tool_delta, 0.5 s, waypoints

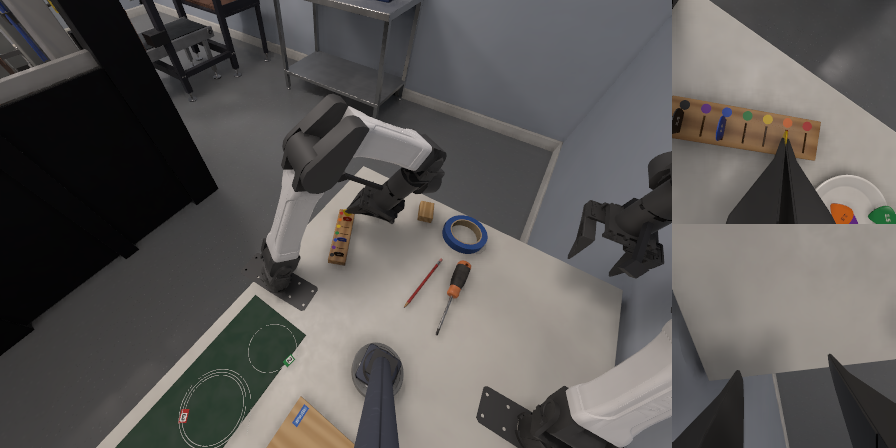R 541 508 255, 0 100 2, -85 -1 52, 75. L 35 558 436, -46 88 9, 20 1 98, 0. Camera 635, 0 82 57, 100 0 0

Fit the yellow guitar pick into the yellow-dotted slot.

R500500500 L489481519499499499499
